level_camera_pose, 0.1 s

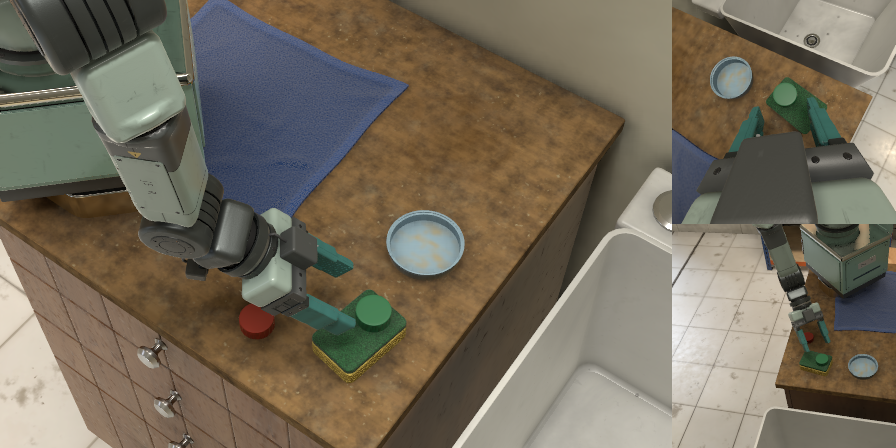R -8 1058 638, 68 73 1, 2 0 -100, 64. Camera 1137, -1 82 57, 100 1 0
R498764410568573501502500400064

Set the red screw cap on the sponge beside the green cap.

R486765410568573502503500400068
